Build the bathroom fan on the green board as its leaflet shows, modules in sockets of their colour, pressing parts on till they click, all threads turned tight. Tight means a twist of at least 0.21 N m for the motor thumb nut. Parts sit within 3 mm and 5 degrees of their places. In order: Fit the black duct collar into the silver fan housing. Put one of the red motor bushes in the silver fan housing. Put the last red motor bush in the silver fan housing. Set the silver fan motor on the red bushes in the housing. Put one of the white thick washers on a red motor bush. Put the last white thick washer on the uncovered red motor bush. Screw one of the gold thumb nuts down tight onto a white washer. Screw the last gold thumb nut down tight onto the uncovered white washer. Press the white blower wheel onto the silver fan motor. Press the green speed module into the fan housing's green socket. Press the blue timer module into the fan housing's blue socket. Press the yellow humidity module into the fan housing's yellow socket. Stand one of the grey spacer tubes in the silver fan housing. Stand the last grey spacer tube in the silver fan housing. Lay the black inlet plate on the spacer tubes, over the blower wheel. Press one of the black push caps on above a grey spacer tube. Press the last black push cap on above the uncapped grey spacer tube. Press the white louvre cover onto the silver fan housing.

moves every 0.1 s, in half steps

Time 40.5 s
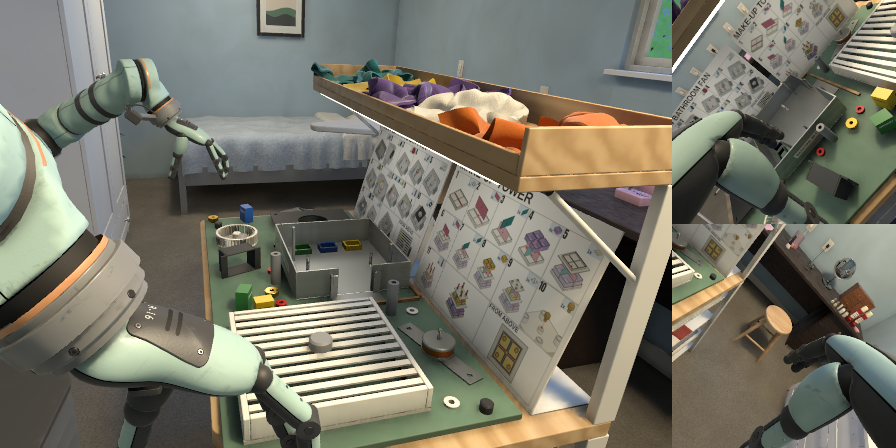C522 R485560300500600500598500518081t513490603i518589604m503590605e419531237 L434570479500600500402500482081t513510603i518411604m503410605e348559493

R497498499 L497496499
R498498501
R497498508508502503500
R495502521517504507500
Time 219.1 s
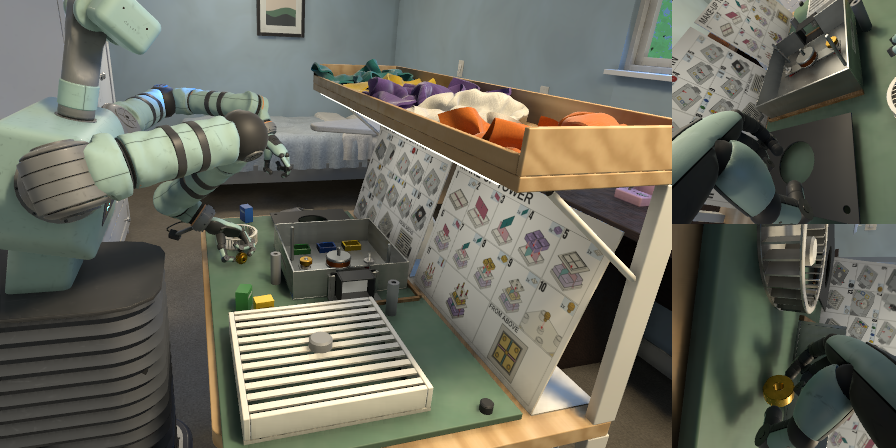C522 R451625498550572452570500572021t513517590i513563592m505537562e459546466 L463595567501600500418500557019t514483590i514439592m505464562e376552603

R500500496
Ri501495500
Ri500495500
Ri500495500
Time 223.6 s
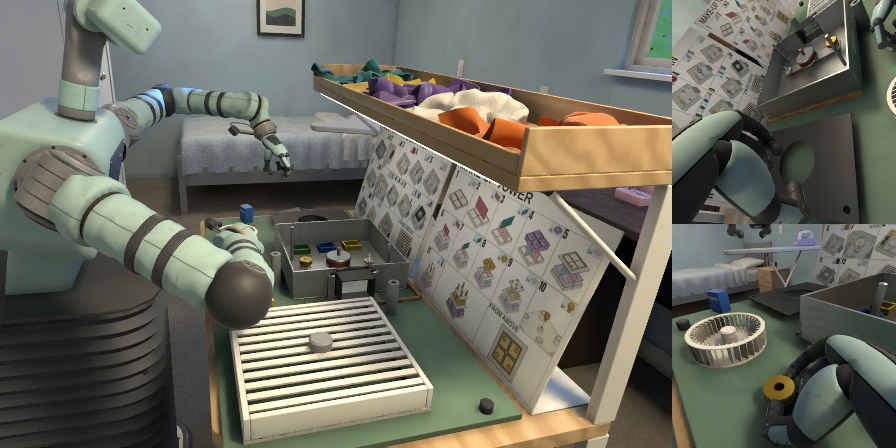C522 R449627500448569550570500572012t514522590i514556592m505538553e470585390 L463595566501600500418500557019t514483590i514439592m505464562e375552603

R499502498
hold
Ri502491496
hold
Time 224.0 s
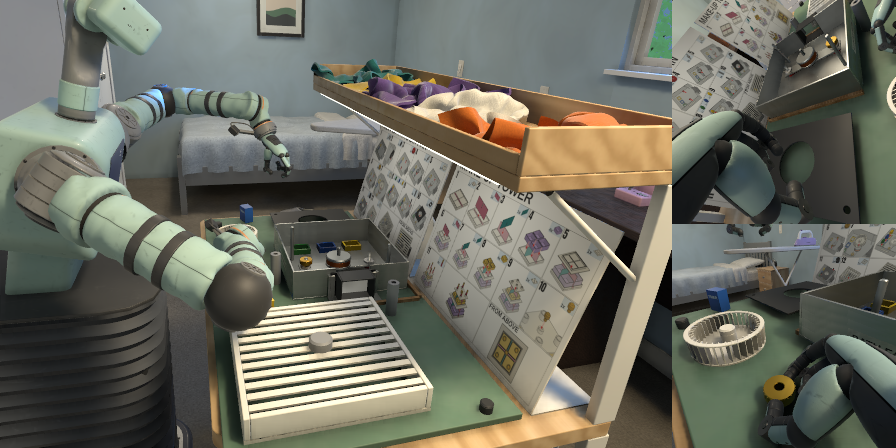C522 R449628500448569550570500572012t514522590i514556592m505538553e470585390 L464595566501600500418500557019t514483590i514439592m505464562e375552603

Rt500505499i501493497
Rt500502499i500498499
Rt500499500i499500500
Ri500501500
Rt500498500i500502500
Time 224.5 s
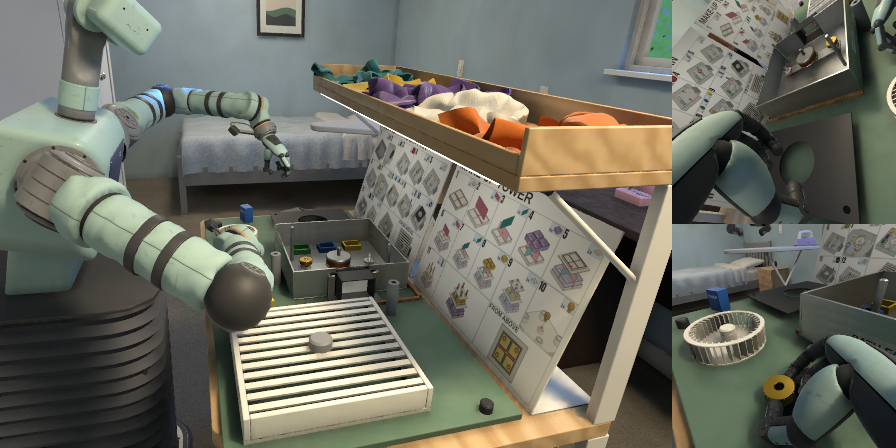C522 R449628500448569550570500572014t514521591i514557592m505538553e470585390 L463595566501600500417500557019t514483590i514439592m505464562e375552603

Rt500497500i500502500
Rt499494501i499505500m500500501
Rt499496500i499504499m500499505
Rt500499499m500500505
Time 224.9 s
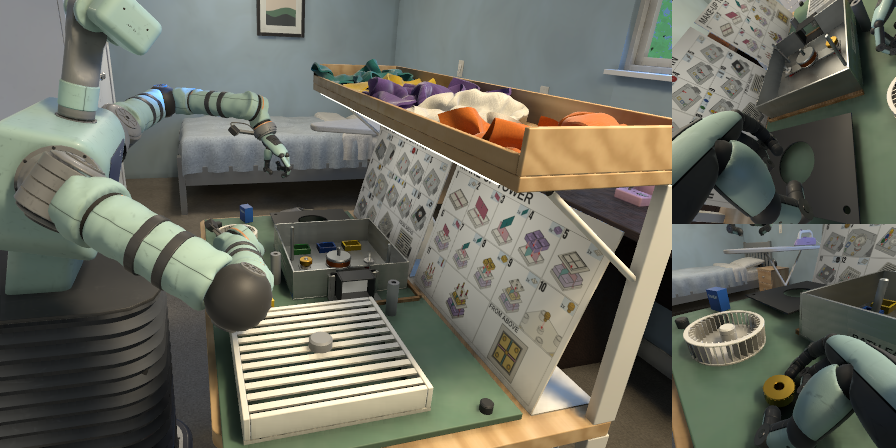C522 R449628500448569550570500572021t514516591i514562592m505537556e470585390 L464595566501600500418500557019t514483590i514439592m505464562e375552603

Rt500501499m500500505
Rt500501500m500500505
Rm500499504
hold
hold
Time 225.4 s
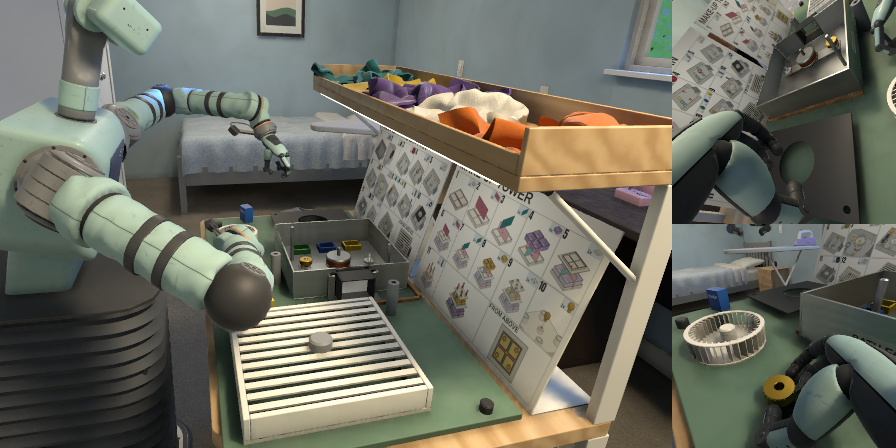C522 R449628500448569550570500572020t514517591i514562591m505536562e470585390 L463595566501600500417500557019t514483590i514439592m505464562e375552603

R499478498499498498500
R499458498496496497500
R498456501489484488500
R496464502482470478500
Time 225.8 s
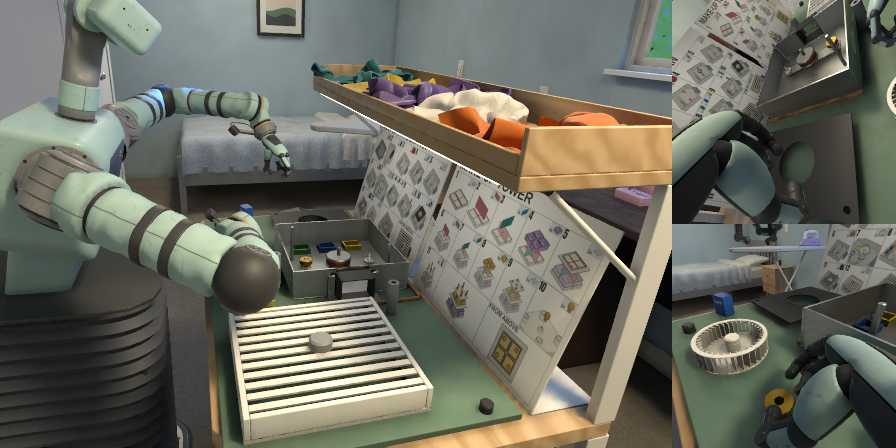C522 R449622500449573545566500575020t514517591i514562591m505536562e474577392 L463595566501600500417500556019t514483590i514439592m505464562e375552603

R498470501479466473500
R498476501482466469500i500499500
R496482502482464466500
R496484500482464466500
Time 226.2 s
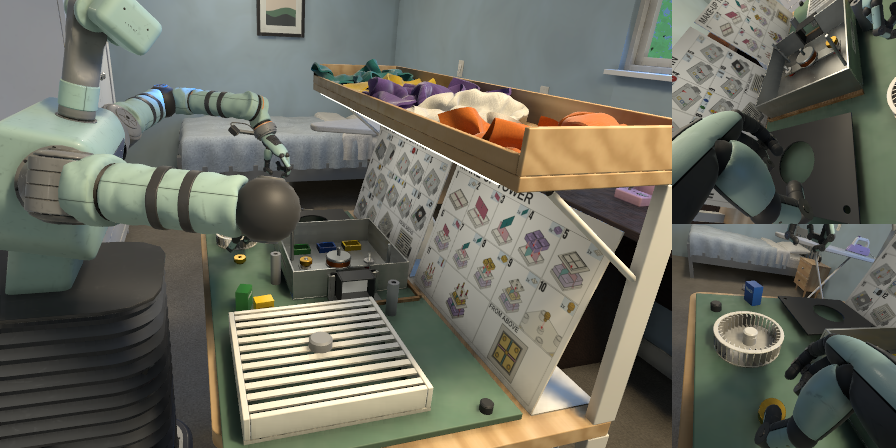C522 R449618500457587524547499588019t514517591i514562591m505536562e479555403 L464595567500600500418500557019t514483590i514439592m505464562e375552603

R495484498487464466500
R495484498489464465500
R495484498491466466500
R495484498493466465500
